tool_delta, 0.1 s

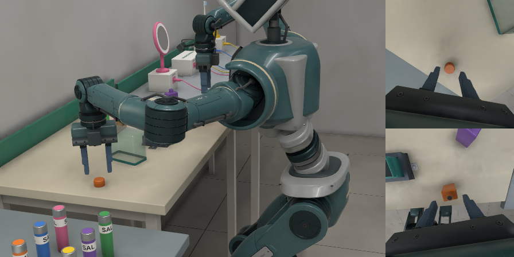R 29 496 1839, 0 100 0, 17 0 98, 62. L -262 568 1346, 1 100 0, 99 0 15, 46. Base. Camera 617, -1 33 94, 100 3 0

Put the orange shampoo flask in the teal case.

R500500500 L500500501500500500500 B500500500
